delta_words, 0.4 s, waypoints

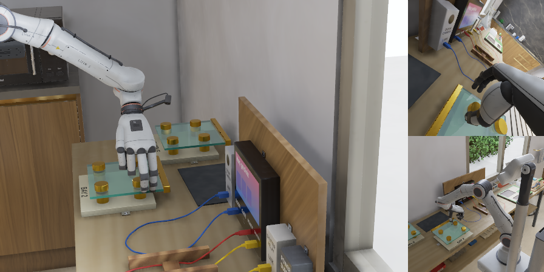R -190 750 1723, -1 100 -1, 21 -1 -98, 69, tips 18 15 177, 33 105 178, 9 105 178, -14 57 94, -30 55 85. Base. Camera 829, -1 34 94, 100 3 0

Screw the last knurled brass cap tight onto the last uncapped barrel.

R left 7 near 51 tipaway 0 close 14t505515499r500500500l501500500 B500500499
